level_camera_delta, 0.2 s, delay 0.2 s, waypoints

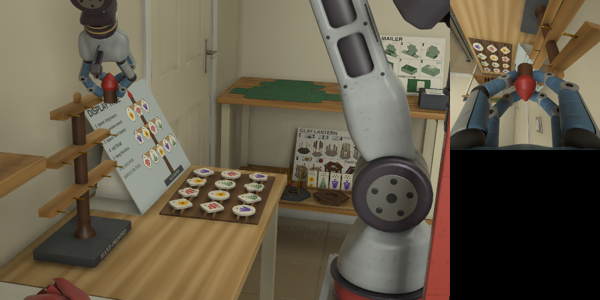R -226 246 1210, -1 81 59, -100 -1 -1, 22, tips 19 -18 146, 18 19 146, -18 10 144, -18 -11 144. Base. Camera 614, 1 30 95, 100 -2 0

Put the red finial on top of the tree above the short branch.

R435462526489501499486t500506498i500491497m500500500r500500500
